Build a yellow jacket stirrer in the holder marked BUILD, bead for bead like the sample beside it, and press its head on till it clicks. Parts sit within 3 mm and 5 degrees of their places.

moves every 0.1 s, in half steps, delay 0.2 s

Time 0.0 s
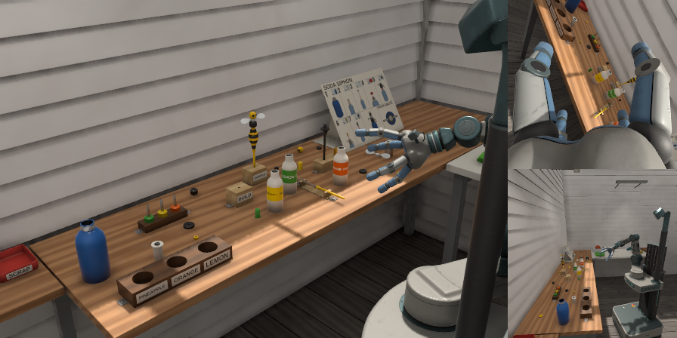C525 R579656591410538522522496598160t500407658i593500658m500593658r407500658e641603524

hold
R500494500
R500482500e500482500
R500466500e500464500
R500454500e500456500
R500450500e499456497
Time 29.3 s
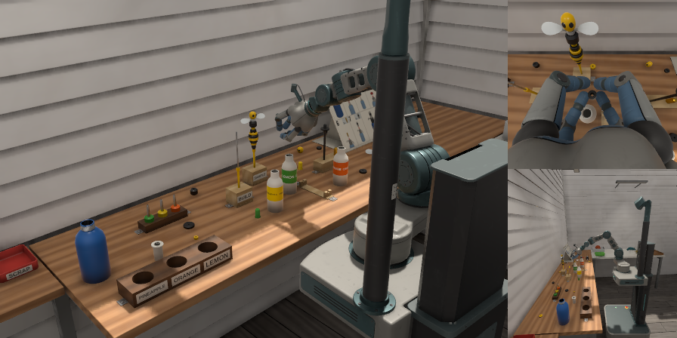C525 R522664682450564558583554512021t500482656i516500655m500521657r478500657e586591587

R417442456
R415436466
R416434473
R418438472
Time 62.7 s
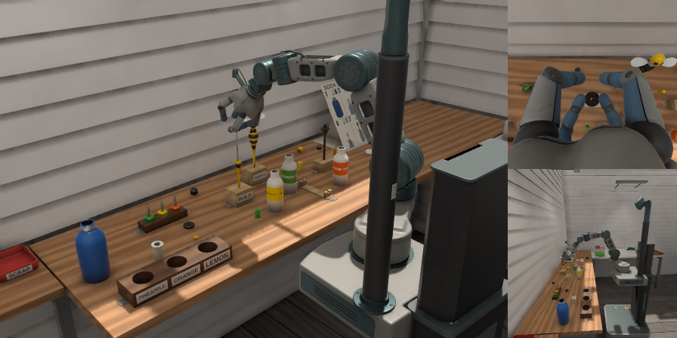C525 R480647661456574551588548506041t500470658i530500658m500530657r469500657e563588583

R500524500r507500499
R500536500
R500554500e495514506
R500566500m500495499e494522508
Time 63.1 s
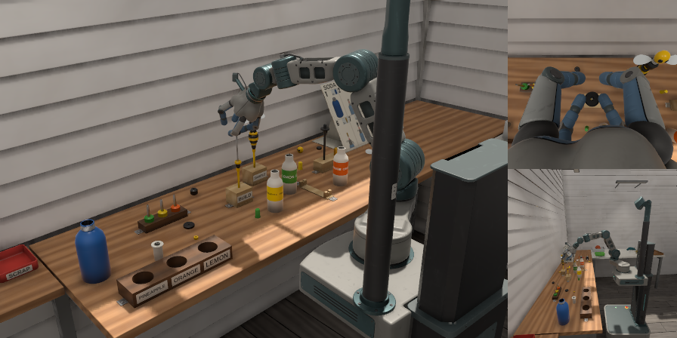C525 R480651661456574551588548506041t500470658i530500658m500530657r469500657e563589583

R501570498e489520510
R501562498
R500546500m500494498
R500530500
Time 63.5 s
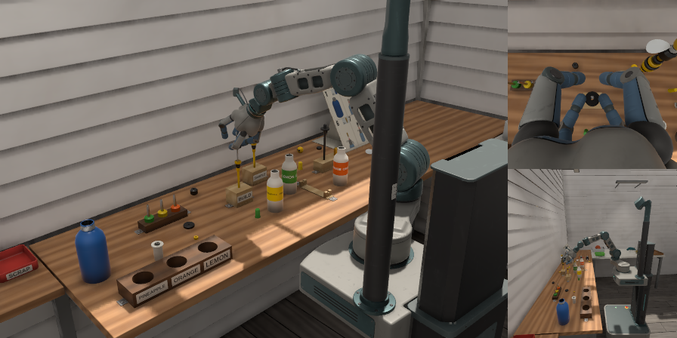C525 R480664661456574551588548506041t500470658i530500658m500530658r470500658e561592585

R502522501
R500516500r507500498
Rr507500497
Rm500493497
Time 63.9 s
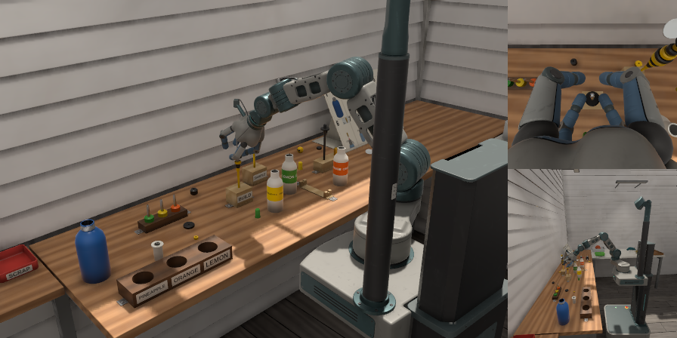C525 R480672661456574551588548506041t500470658i530500658m500530658r470500658e559594587

hold
hold
Rr506500498
Rt500498500i502500500m500495498r504500498
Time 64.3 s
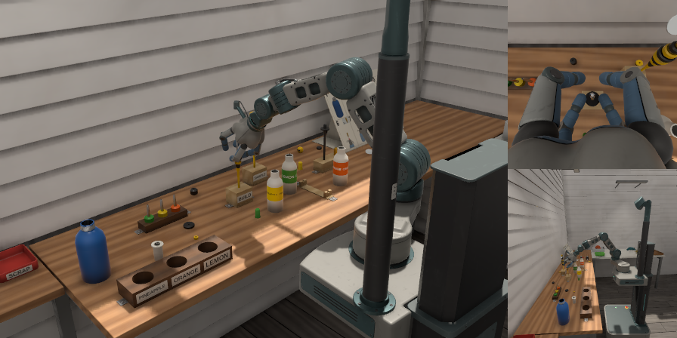C525 R480673661456574551588548506041t500470658i530500658m500530658r471500657e559594587

R499498502t500491500i510500500m500504498r495500498
R496494505t500491500m500506498r493500498
Rm500507498r493500499
Rm500506500r494500500
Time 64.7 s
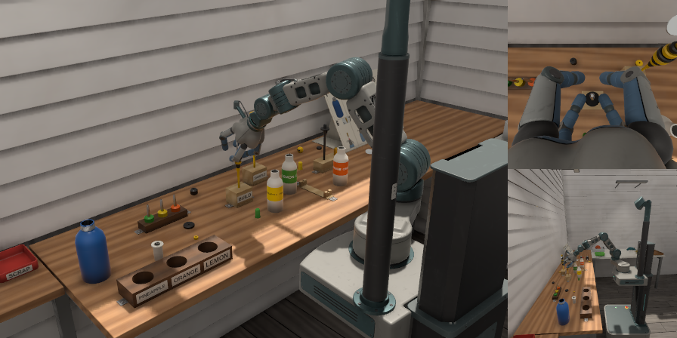C525 R480672661456574551588548506044t500467658i532500658m500531657r469500657e559594587

Rm500504502r496500502
Rm500503502
hold
hold
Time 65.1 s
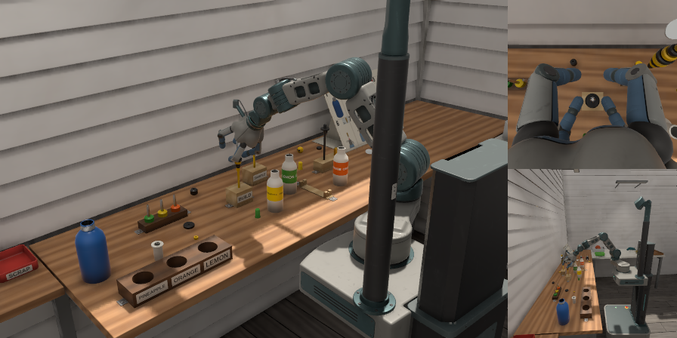C525 R479672662456574551588548506059t500461658i539500658m500539657r461500657e559594587

hold
R502500501
hold
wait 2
R515474482
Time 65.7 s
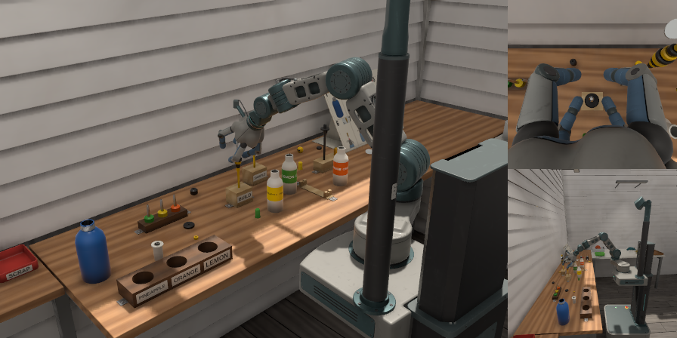C525 R479672662456574551588548506060t500461658i540500658m500540658r461500658e559594587

R531450461
R541450433500506500500
R542470416501510498500t500495500i505500500m500505500r495500500
R550488413503512499500
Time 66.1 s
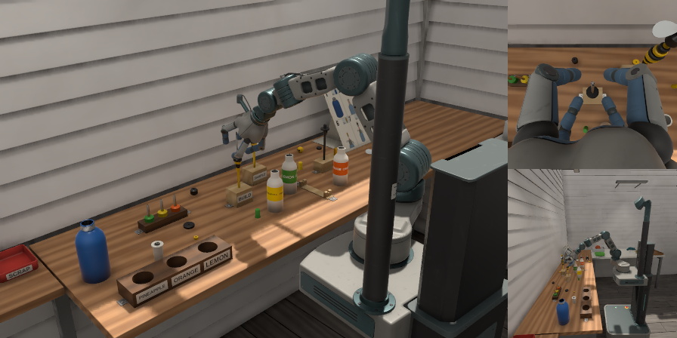C525 R484665656456574551588548506060t500461658i540500658m500540658r461500658e563591583

R568500427502514501500
R589508459500516500500
R601512491501518498500
R608512514501518498500
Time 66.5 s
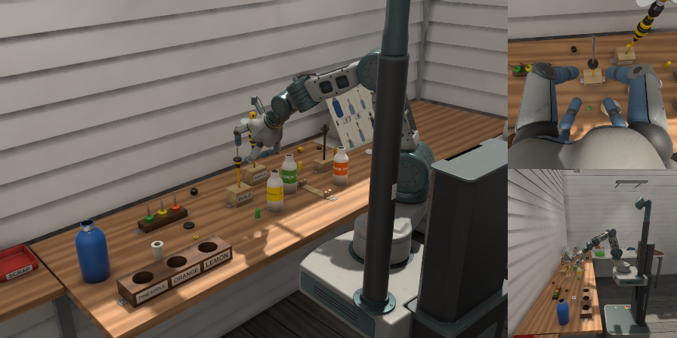C525 R496663640460573556587549499069t500456658i544500658m500544658r456500658e575584571

R607512524503518499500
R606512532503520499500
R602514537503520499500
R600516541502520501500
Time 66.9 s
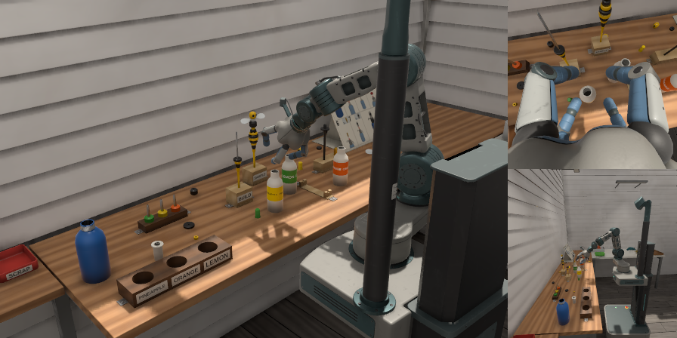C525 R519665643469572562587548488070t500456658i544500658m500545658r456500658e586582565

R599518543502520501500
R597518544502520501500
R596520545503520499500
R597520548503520499500e513510510
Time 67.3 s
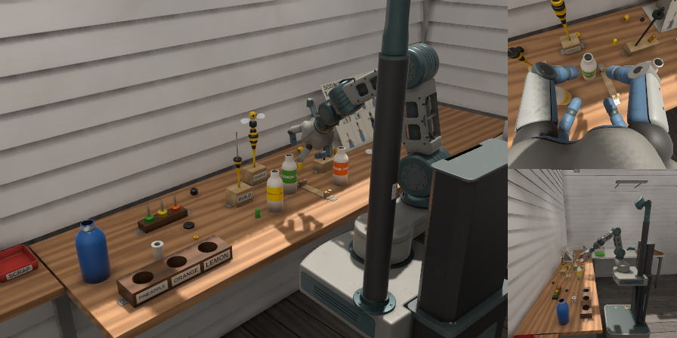C525 R541669652478571567584549476070t500456658i544500658m500545658r456500658e593582563

R596522550503522499500e510512518
R593522551504522500500e510514522
R592522550504520502500
R593524551504520502500
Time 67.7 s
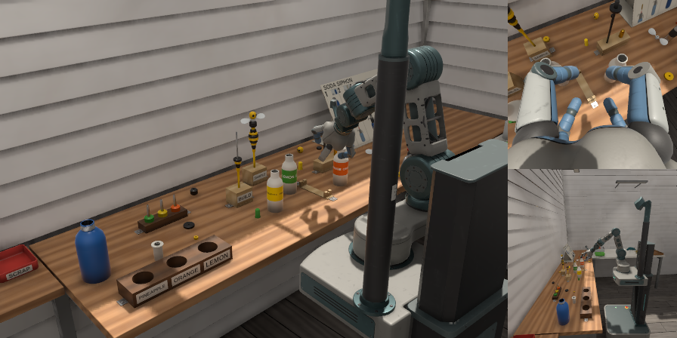C525 R562673663489569571579550464070t500456658i544500658m500545658r456500658e595584566

R593524553503520499500
R591524552503520499500
R591524552504520500500
R592524555504520500500
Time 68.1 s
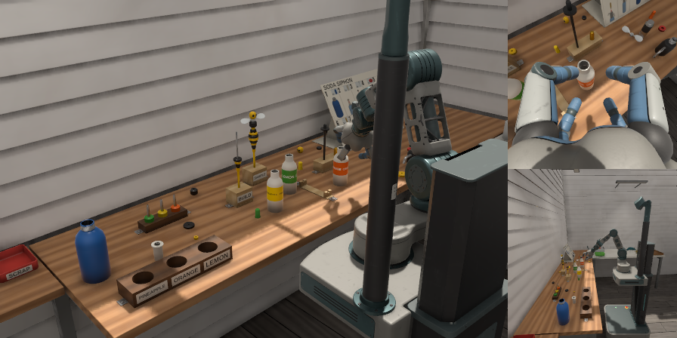C525 R582678674499568573573551454070t500456658i544500658m500545658r456500658e597587573

R592524555504520502500
R590526554502520501500
R590526554503518499500e523536546
R589526556503516499500e528542545
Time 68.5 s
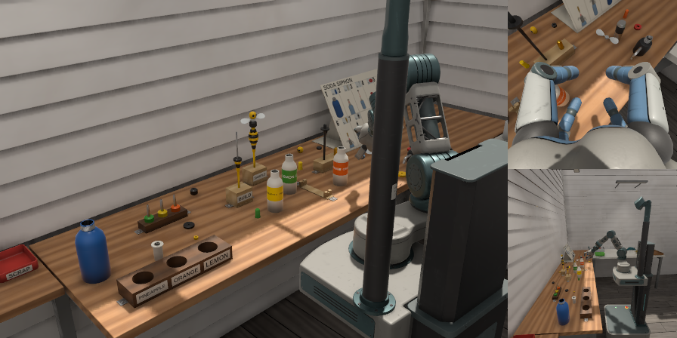C525 R602684685509567574565552445070t500456658i544500658m500545658r456500658e601591583

R593526553504516500500
R590528554504516500500
R584530553502514501500
R566534543502512501500
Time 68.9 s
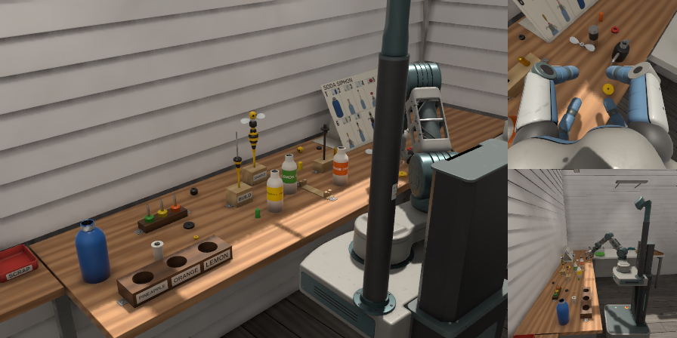C525 R623690697519565573558553438070t500456658i544500658m500545658r456500658e607600593

R548538530503510499500
R522542514
R505538504
R498524499
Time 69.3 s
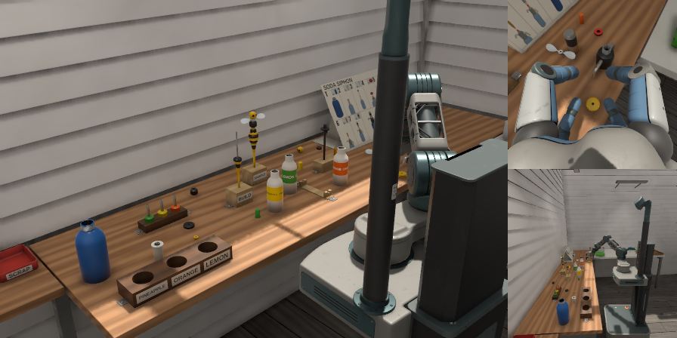C525 R636697705525565572552554434070t500456658i544500658m500545658r456500658e611609603

hold
hold
hold
hold
R498514499
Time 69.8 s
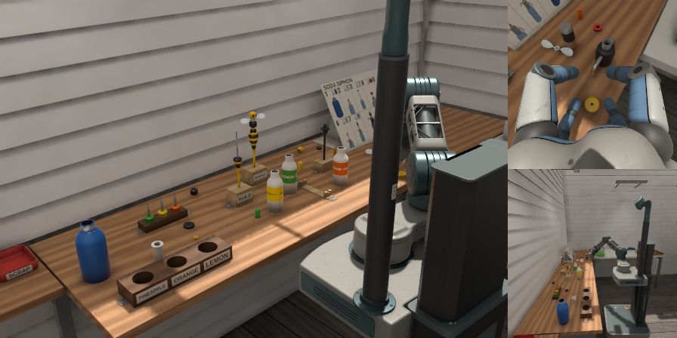C525 R636702705525564572552554434070t500456658i544500658m500545658r456500658e612612605

R498528499
R498532499
R500528500
R500524500
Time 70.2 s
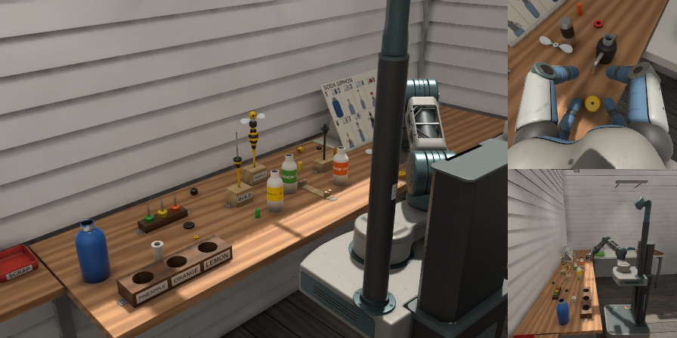C525 R636706705525564572552554434070t500456658i544500658m500545658r456500658e612613606

R500520500e503520503
R498514499
R501506498t500506500i494500500m500495500r506500500
R499506497m500495500r505500500
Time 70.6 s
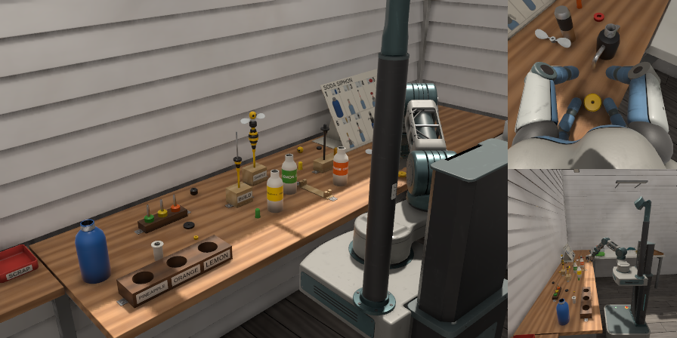C525 R636710705525564572552554434070t500456658i544500658m500544658r456500658e612617608

R499508497t500506500m500495500r505500500
R499506497t500505500i494500500m500495500r505500500
R499506497m500495500r504500500
Rt500504499i494500499m500496499r505500499
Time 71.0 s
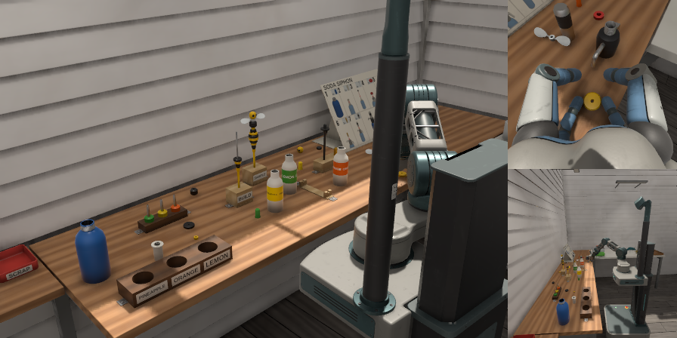C525 R636711705525564572552554434058t500462658i539500658m500539657r462500657e612618608

Rt500505498i492500497m500493498r507500498
Rt500501500i499500500m500499500r501500500
Rm500499501
R500498500t500498501r500500501
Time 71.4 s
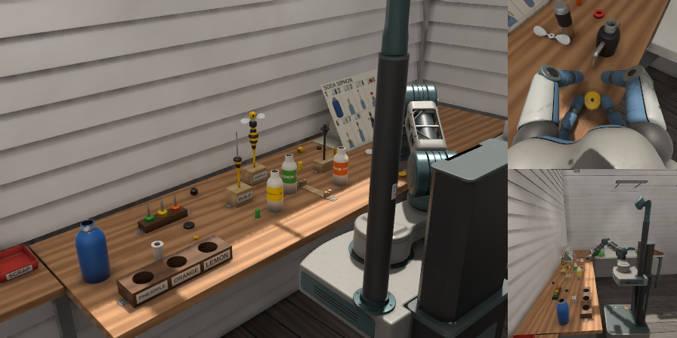C525 R636712705525564572552554434049t500467657i532500656m500535657r465500657e612618608

R500492500
R500482500i501500500
R500470500r502500500
R500460500
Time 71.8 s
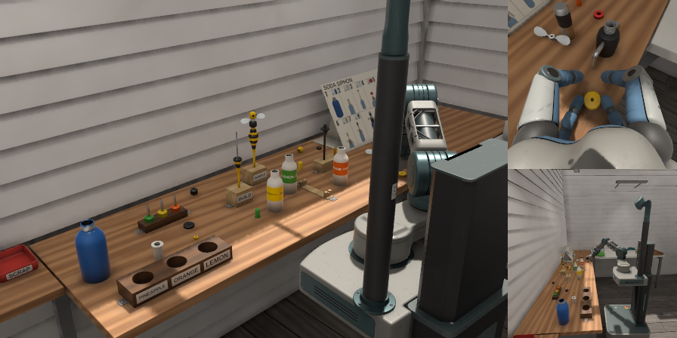C525 R636711705525564572552554434051t500466658i534500657m500536658r464500658e612618608

R500454500m500498499
R500468500m500497499r503500499
R500488500
hold
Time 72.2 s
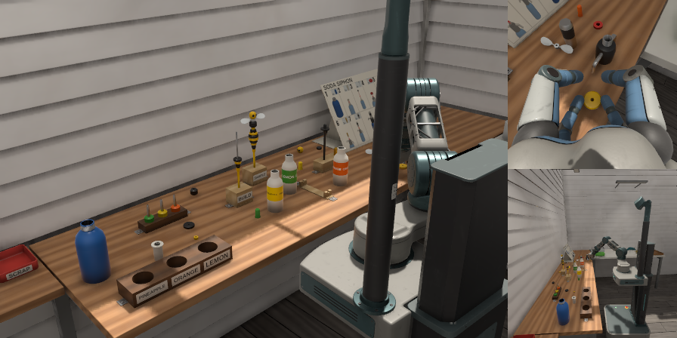C525 R636702704525564573552554434051t500466658i534500657m500536658r464500658e612613605

Rr503500499
hold
R496494498m500497499
R485468495500498500500r503500499
R465442491500494500500
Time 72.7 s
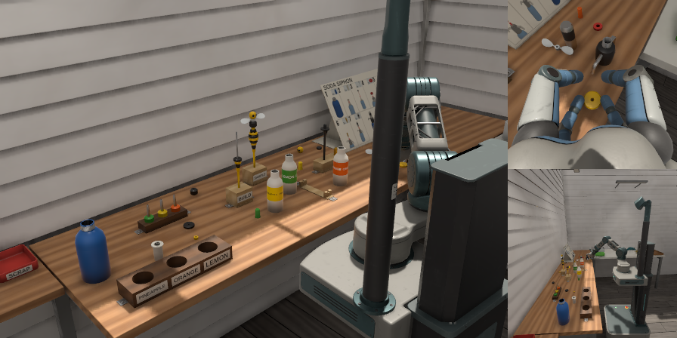C525 R636702704525564572552554434051t500466658i534500657m500535658r465500658e612612605

R441430484500488500500
R422430478500486500500m500497499
R415432475500484500500r503500498
R412432476500482500500
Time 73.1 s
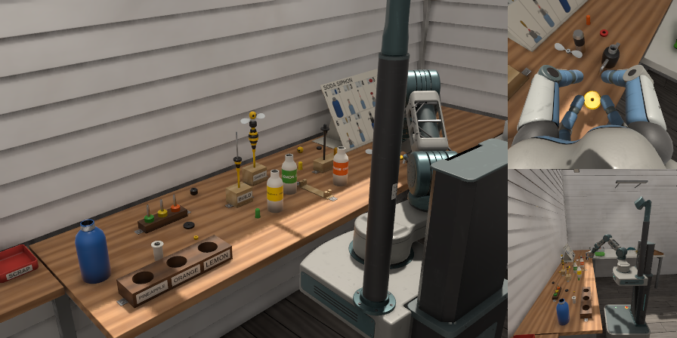C525 R629692703522564574555554437051t500466658i534500657m500535658r465500658e609604599

R410436475499480502500e484466449
R407440473499480502500m500496499
R405444472500480500500
R402448473498478499500r504500500
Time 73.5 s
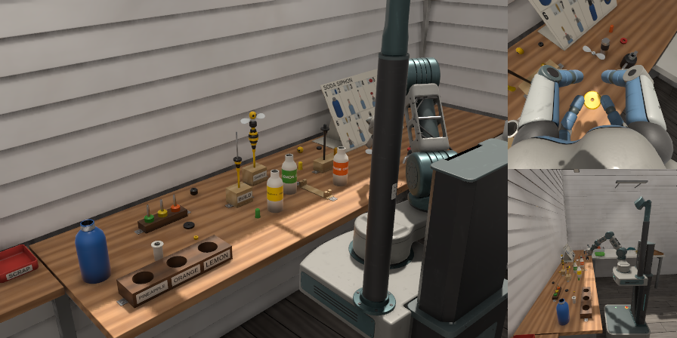C525 R610678697512564576563554445051t500466658i534500657m500535658r465500657e604595589

R400454473498476499500
R400456473500476500500
R399460472500478500500
R396464473499478502500
